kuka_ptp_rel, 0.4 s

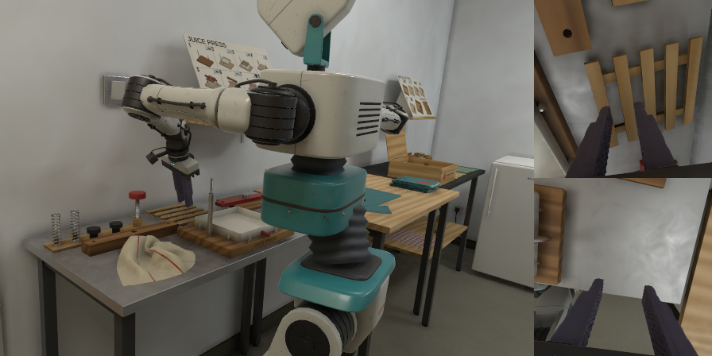R joints 117 103 -93 134 -77 111 -137, 249 -410 233, 1 1 -100, -17 -98 -1, 50. L joints 93 3 -111 70 -77 48 -38, 530 -108 79, 13 -37 -92, 96 -17 20, 28. Torso joints 360. Base. Camera -313 898 450, 47 -86 -21, -87 -49 7

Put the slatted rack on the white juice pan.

R: PTP_REL {A1 0.29, A2 2.74, A3 1.52, A4 0.21, A5 0.30, A6 1.89, A7 -2.30}
L: PTP_REL {A1 -0.79, A2 -2.39, A3 0.19, A4 -2.59, A5 0.00, A6 0.25, A7 -0.01}
